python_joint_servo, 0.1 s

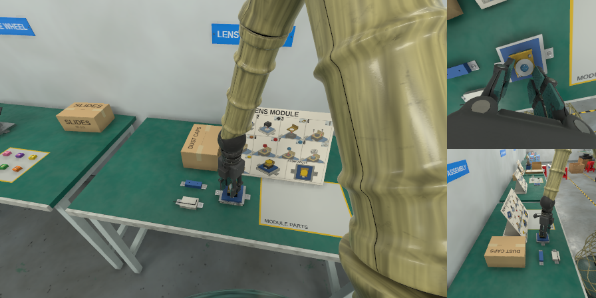R joints 142 -2 6 126 -8 -17 70, 586 -164 68, 0 0 -100, -83 -56 0, 38. Torso joints 610. Base. Camera 132 -21 667, 73 -19 -65, -25 -97 0
arm.servo_j([2.487, -0.033, 0.110, 2.193, -0.144, -0.302, 1.227])
arm.gripper.move(0.038)
torso.move(0.610)
base.move(0.000, 0.000, 0.000)

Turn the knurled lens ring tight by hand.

arm.servo_j([2.485, 0.012, 0.130, 2.206, -0.316, -0.301, 1.006])
arm.gripper.move(0.047)
